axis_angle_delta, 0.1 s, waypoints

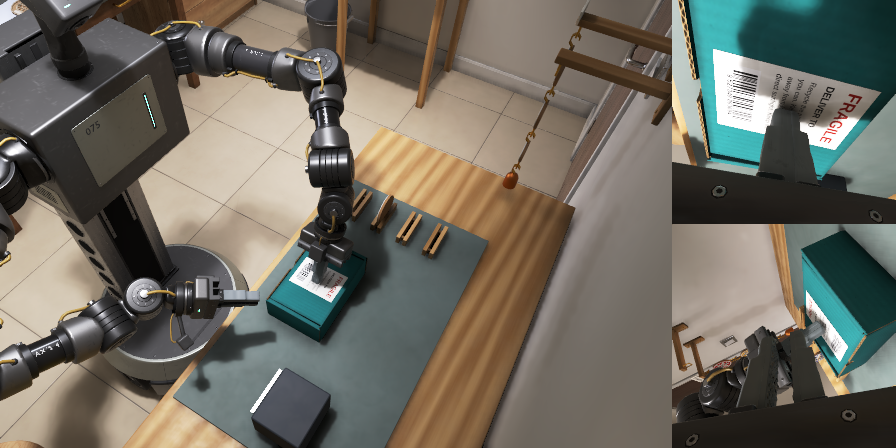R 544 -119 160, 73 63 -27, -30 -6 -95, 12. L 607 31 90, 0 -35 -94, 100 1 0, 0. Base. Camera 926 -484 1090, -29 53 -80, 86 51 3

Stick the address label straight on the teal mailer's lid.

right position: 0.1 0.0 -0.1; rotation: -0.35 -0.19 -0.92 0.2
left position: -1.2 0.0 0.6; rotation: 0.51 0.86 -0.09 0.3; gripper: 0.0
base: 0.0 0.0 0.0
